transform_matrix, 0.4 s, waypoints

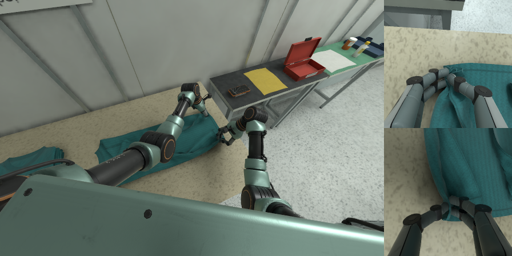R 486 -94 21, -5 44 -89, 85 49 19, 0, tips 0 -7 142, 12 9 145, -12 9 145. L 655 9 20, 22 -35 -91, -85 -53 0, 0, tips 0 6 142, 12 -6 145, -12 -7 145. Base. Head 9 57. Camera 122 10 674, 53 8 -84, 15 -99 0
right matrix: -0.519 0.853 -0.053 0.486 0.753 0.486 0.444 -0.094 0.405 0.191 -0.894 0.021; gripper: 0.000; thumb: 0.000 -0.007 0.142; index: 0.012 0.009 0.145; middle: -0.012 0.009 0.145
left matrix: 0.481 -0.850 0.216 0.655 -0.776 -0.527 -0.347 0.009 0.408 0.000 -0.913 0.020; gripper: 0.000; thumb: 0.000 0.006 0.142; index: 0.012 -0.006 0.145; middle: -0.012 -0.007 0.145
base: 0.000 0.000 0.000
head: 0.148 1.000

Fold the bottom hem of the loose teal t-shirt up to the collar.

right matrix: -0.517 0.854 -0.058 0.485 0.715 0.468 0.519 -0.091 0.470 0.227 -0.853 0.045; thumb: 0.000 0.006 0.135; index: 0.012 -0.003 0.139; middle: -0.012 -0.003 0.139
left matrix: 0.487 -0.845 0.222 0.652 -0.767 -0.535 -0.354 0.013 0.418 0.002 -0.909 0.045; thumb: 0.000 -0.005 0.136; index: 0.012 0.004 0.140; middle: -0.012 0.004 0.140
